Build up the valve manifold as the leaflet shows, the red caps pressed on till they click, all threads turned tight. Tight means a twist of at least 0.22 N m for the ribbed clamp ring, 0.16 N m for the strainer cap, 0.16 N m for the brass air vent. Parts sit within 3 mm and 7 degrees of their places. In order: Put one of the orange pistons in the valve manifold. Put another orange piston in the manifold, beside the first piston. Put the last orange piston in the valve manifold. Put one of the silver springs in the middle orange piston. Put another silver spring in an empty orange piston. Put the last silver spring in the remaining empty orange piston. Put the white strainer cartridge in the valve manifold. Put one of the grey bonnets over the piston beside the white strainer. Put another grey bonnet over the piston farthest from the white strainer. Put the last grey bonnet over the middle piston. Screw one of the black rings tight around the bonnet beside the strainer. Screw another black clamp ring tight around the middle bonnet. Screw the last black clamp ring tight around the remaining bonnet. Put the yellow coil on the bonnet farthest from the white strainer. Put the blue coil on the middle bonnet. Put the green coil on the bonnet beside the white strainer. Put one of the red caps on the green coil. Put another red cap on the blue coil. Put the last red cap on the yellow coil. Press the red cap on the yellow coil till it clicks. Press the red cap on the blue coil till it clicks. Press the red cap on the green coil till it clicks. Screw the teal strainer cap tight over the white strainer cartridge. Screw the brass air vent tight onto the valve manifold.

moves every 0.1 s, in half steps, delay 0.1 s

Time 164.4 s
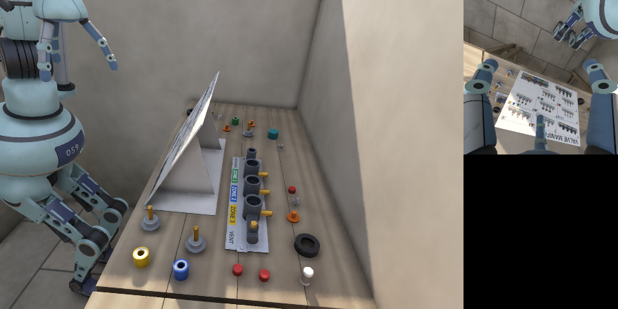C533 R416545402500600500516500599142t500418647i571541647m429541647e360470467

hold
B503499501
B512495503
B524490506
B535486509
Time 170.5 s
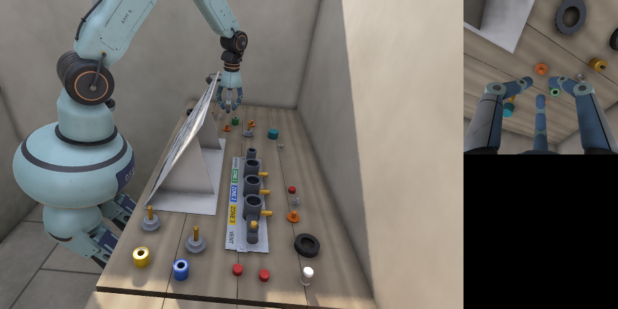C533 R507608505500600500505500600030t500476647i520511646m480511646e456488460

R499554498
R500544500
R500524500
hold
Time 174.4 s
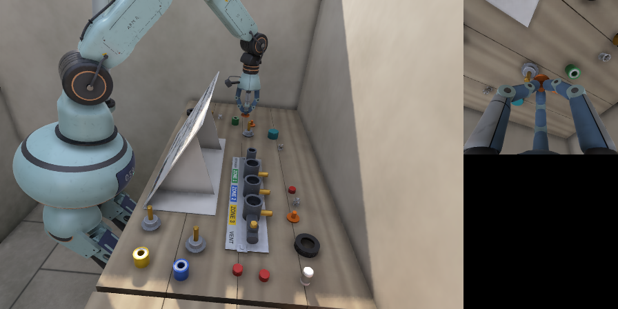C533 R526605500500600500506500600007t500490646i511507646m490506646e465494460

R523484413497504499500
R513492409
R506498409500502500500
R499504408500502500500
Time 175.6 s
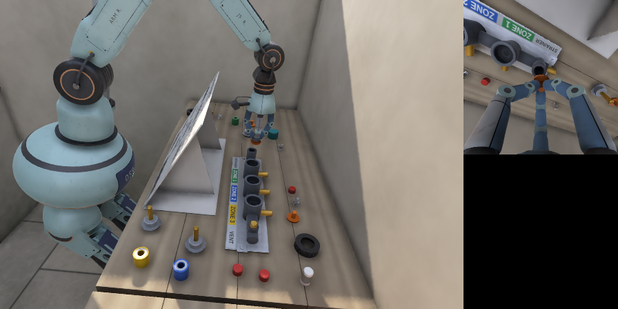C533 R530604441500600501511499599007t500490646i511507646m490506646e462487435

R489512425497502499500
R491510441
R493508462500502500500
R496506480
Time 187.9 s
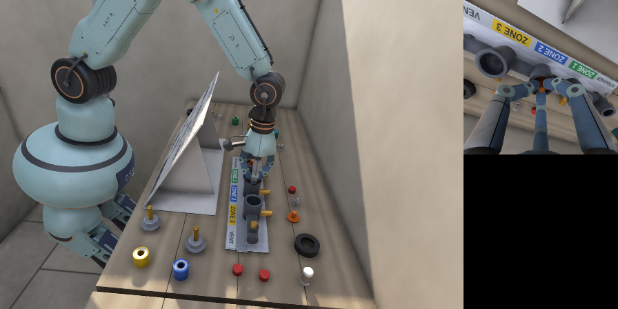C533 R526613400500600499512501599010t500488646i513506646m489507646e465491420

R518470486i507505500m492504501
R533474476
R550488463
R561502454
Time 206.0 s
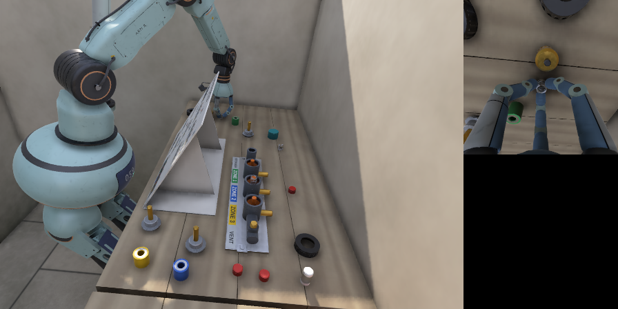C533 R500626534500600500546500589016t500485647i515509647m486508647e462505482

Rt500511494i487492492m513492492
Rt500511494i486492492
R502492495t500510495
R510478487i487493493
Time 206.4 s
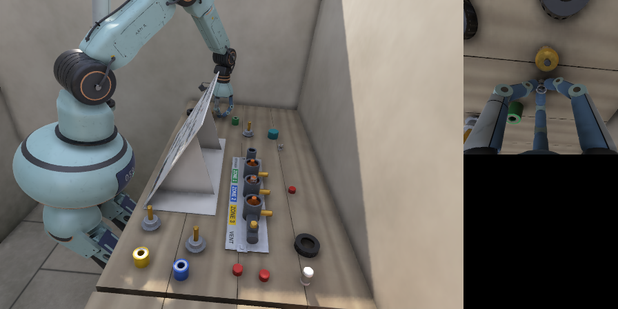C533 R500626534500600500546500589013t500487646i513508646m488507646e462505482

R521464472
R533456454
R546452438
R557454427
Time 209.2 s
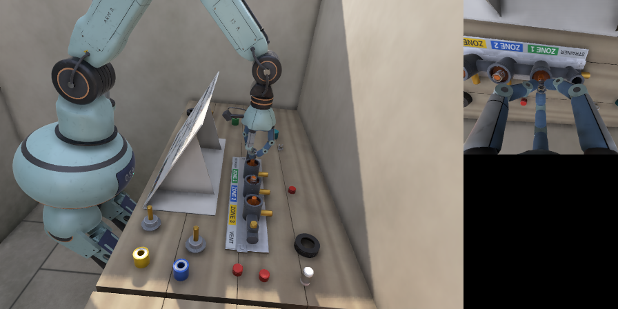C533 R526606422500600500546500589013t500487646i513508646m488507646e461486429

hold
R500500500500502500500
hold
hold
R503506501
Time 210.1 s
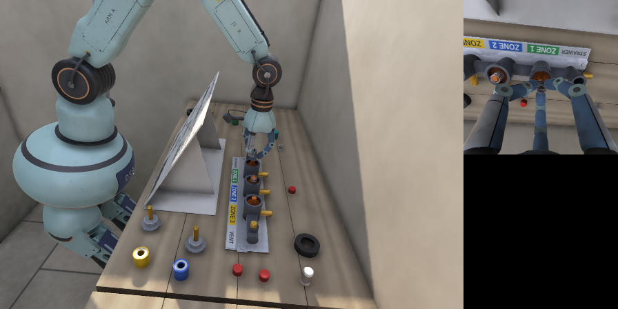C533 R527609422500600500547500588013t500487646i513508646m488507646e463488429

R500516500i488492493m513494493
R500508500
hold
hold
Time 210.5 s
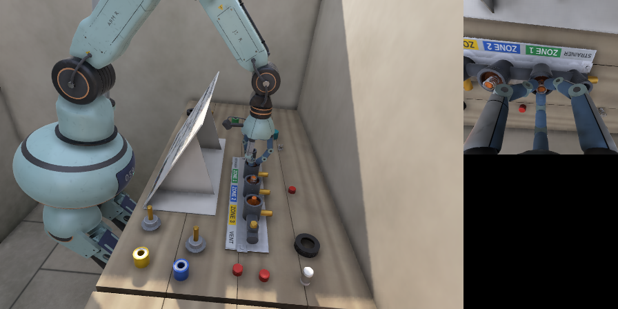C533 R527613422500600500547500588013t500487646i514507646m488507646e465489428

R500500500500498500500t500505498i493496497m506497497
Rt500501500i499500500m500500501
R500500500500498500500t500498500i502501500m498501500
R500498500t500496500i504502500m496502500
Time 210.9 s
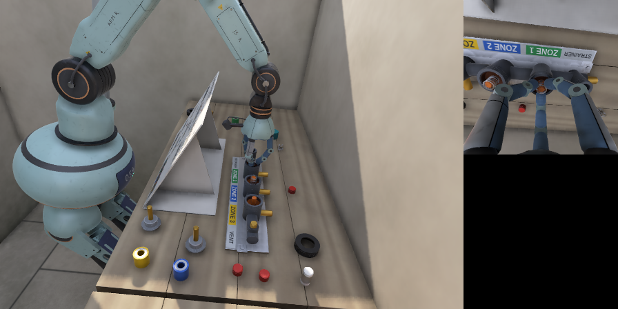C533 R527613422500600500546500589013t500486646i514508646m488507646e465489428

R503488501500500500500t500488500i509506500m490506500
R505476507500502500500t500486500i511507500m488506500
R513470521t500490500i507504500m492504501
R524472538t500496500i502502500
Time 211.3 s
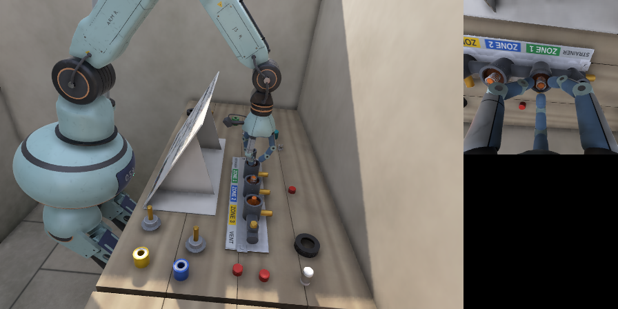C533 R527611422501600500546500589031t500476646i521512646m480512646e463488429

R538482556
R548494571t500501500i499500500
R554506580
R555516583
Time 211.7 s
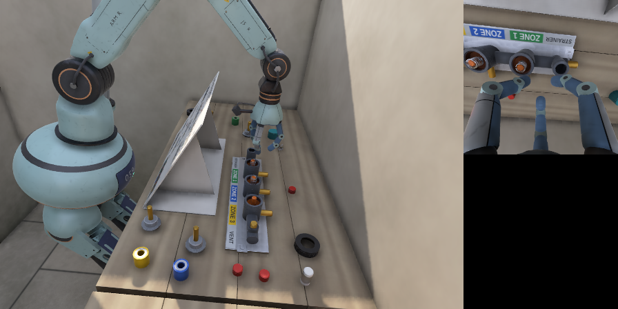C533 R535607434500600499546500589039t500472646i524514646m476514647e466490433

R555524583
R555530583
R555532583
R554534582
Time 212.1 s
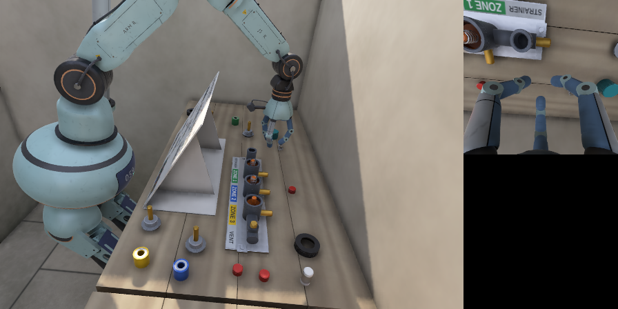C533 R547611452500600499546501589039t500473646i523514646m476514647e475499441

R550534575
R541532565
R529526544
R518522527
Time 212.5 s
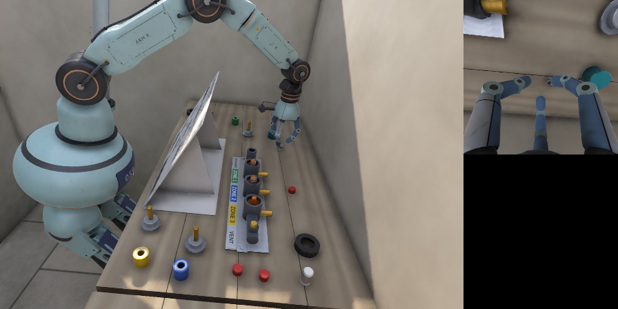C533 R557618468500600499546501589038t500473646i523514646m476514647e484512449

R509512511
R503504503
hold
hold
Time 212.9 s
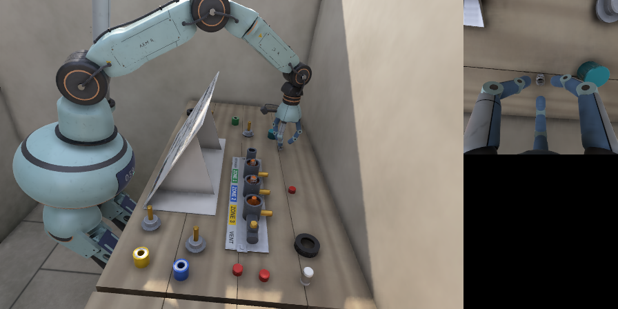C533 R560621472500600500546500589038t500473646i523514646m476514647e486516451

hold
R500510500
R499520498
R499524498
R500520500
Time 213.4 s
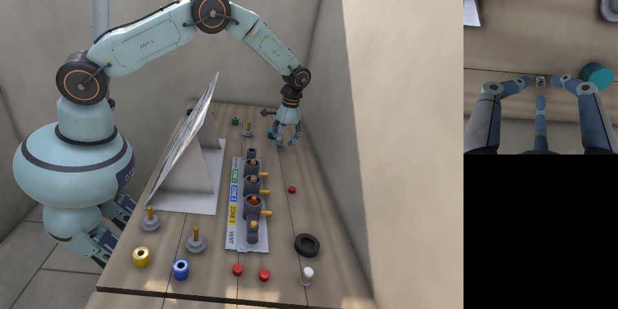C533 R560624472501600500546500589038t500473646i523514646m476514647e487517451

R500512500
hold
R500500500
hold
Rt500505500i496497500m505497500
Rt500511500i490494500m511494500
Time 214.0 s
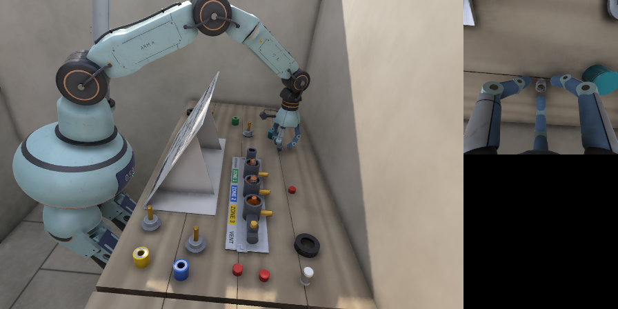C533 R560626472501600500546500589038t500473646i523514646m476514647e487519452

Rt500511500
Rt500503500i497498500m502499499
Rt500504498i494497497m506496497
Rt500508497i490494495m510494495
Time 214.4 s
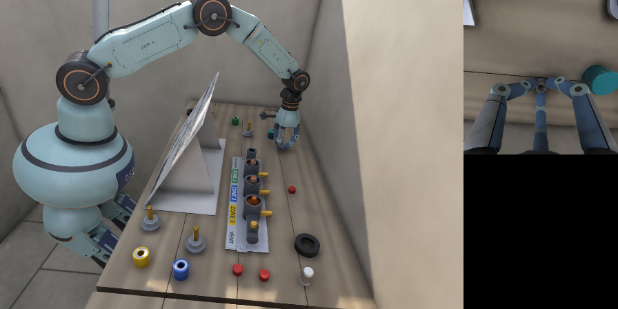C533 R560626472501600500546500589019t500483646i515509647m485509647e487519452

R499498498t500512495i486492493m515491493
R496484491t500510496m512493494
R491468478
R482458455
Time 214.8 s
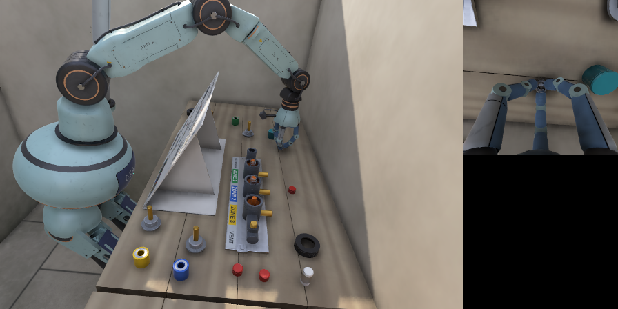C533 R559625471501600500546500589013t500485646i513508645m488507645e487518451

R476456436
R470458419
R463464409
R462470405
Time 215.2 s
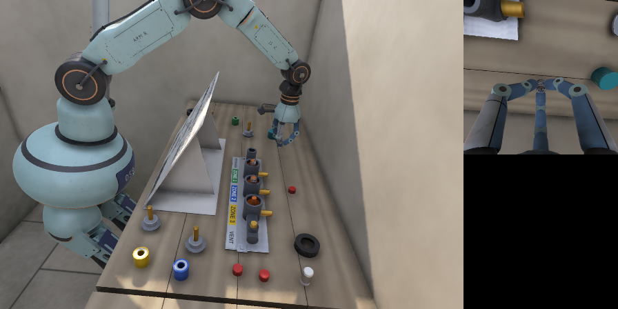C533 R555616458501600500546500589013t500485646i513508645m488507645e481507444

R464476405
R464478405
R464480405
R464482406
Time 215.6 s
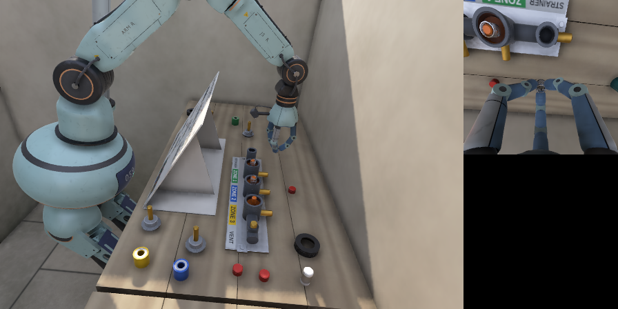C533 R547610437501600500546499589013t500485646i513508645m488507645e474498435

R465484406
R464486406
R464488406
R464492405
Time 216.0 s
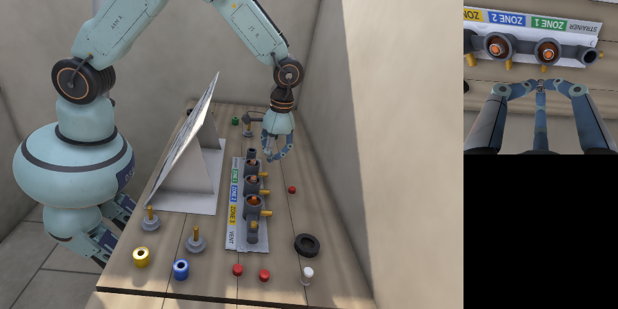C533 R539607417501600500546499589013t500485646i513508645m488507645e468492426

R463494407
R464496405
R464500406
R468504416
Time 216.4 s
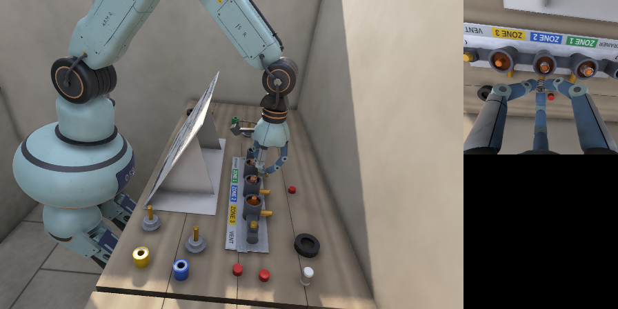C533 R531605396501600500546500589013t500485646i513508645m488507645e464490419

R472506430
R481506452
R490506470
R497504486
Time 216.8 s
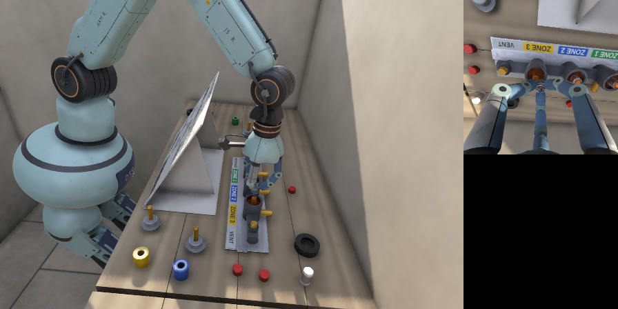C533 R524606381501600500546500589013t500485646i513508645m488507645e463490413

R499500496
hold
hold
hold
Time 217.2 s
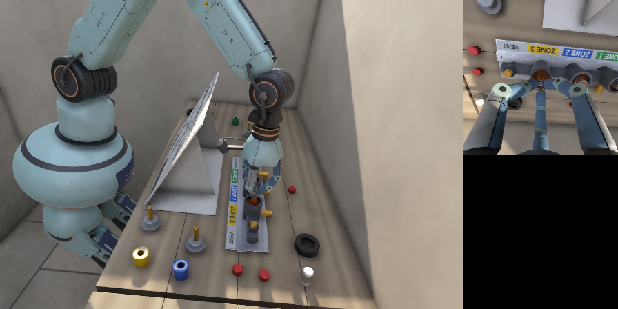C533 R524606379500600500546500589013t500485646i513508645m488507645e463491412

R503506501
R504512500
R503524501
R501532502
R500528500
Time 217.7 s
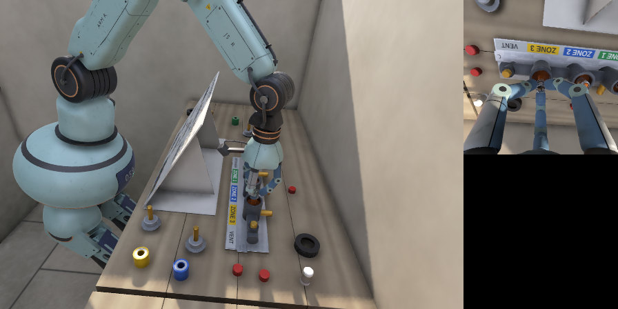C533 R524609379500600500546500589013t500485646i513508645m488507645e464492411

R500516500
hold
R500502500
hold
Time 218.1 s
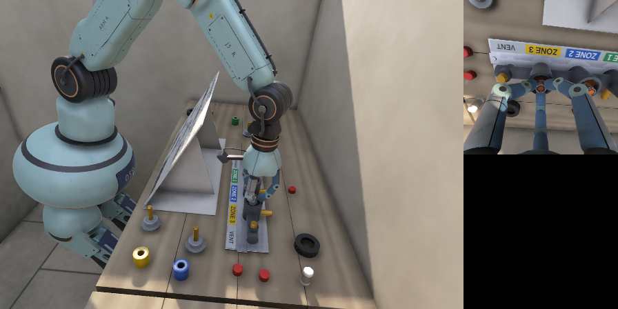C533 R524613379500600500546500589013t500485646i513508645m488507645e466494410

hold
hold
Rt500507497i492494496m508495496
Rt500502499i497498499m503498499
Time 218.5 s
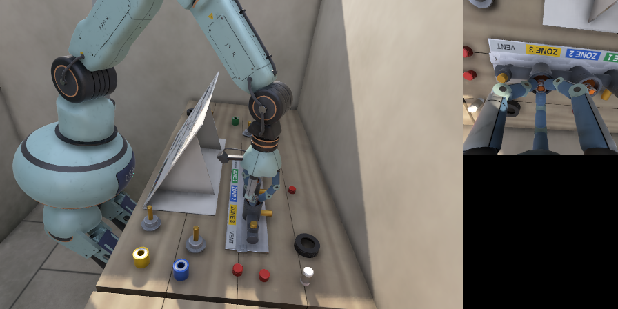C533 R524613379500600500546500589013t500485646i513508645m488507645e466494410

R500500500500498500500t500499500i501501500m499501500
R500496500t500497500i502502500m497502500
R501486497500500500500t500495500i504503500m495503500
R503476492500502500500t500488500i510506500m489506500
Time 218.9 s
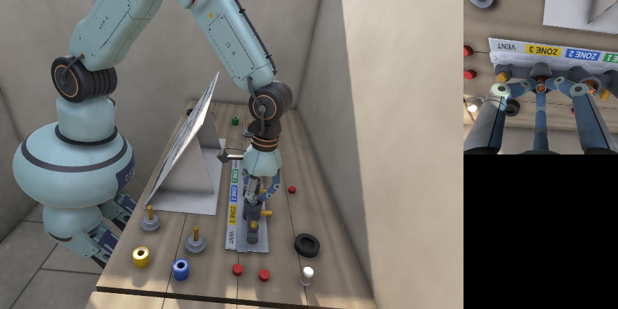C533 R524613379500600500546500589018t500483646i515509646m486508646e466493410

R513470478t500490501i508505501m490505501
R525472460
R536484438
R546496421
